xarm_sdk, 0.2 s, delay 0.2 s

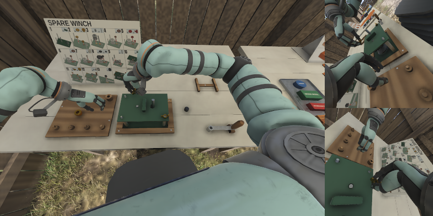R 434 0 140, 0 0 -100, 70 72 0, 8, tips 13 28 105, 20 48 106, 5 48 105. L 425 173 86, 0 0 -100, -1 100 0, 26, tips 13 -20 105, 20 -59 106, 5 -59 106. Base. Camera 129 -20 500, 47 -17 -87, -28 -96 4
right.set_servo_cartesian([434.4, -0.4, 139.9, 179.9, 0.2, 135.9])
right.set_gripper_position(86)
right.move_thumb(12.7, 27.5, 104.6)
right.move_index(20.5, 48.3, 106.5)
right.move_middle(4.7, 48.3, 105.0)
left.set_servo_cartesian([424.6, 172.6, 85.7, 180.0, -0.2, -179.4])
left.set_gripper_position(272)
left.move_thumb(12.7, -20.2, 104.8)
left.move_index(20.4, -58.6, 105.7)
left.move_middle(5.3, -58.6, 105.7)
base.move(0.0, 0.0, 0.0)

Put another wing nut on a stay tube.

right.set_servo_cartesian([370.4, 55.4, 139.4, 179.8, -0.1, 120.1])
right.set_gripper_position(0)
right.move_thumb(15.0, 40.9, 100.6)
right.move_index(18.4, 39.0, 103.3)
right.move_middle(4.6, 43.5, 103.0)
left.set_servo_cartesian([424.7, 173.4, 85.6, 180.0, -0.2, -179.4])
left.move_thumb(12.6, -19.7, 104.8)
left.move_index(20.3, -58.6, 105.7)
left.move_middle(5.3, -58.7, 105.7)
base.move(0.1, 0.0, 0.0)
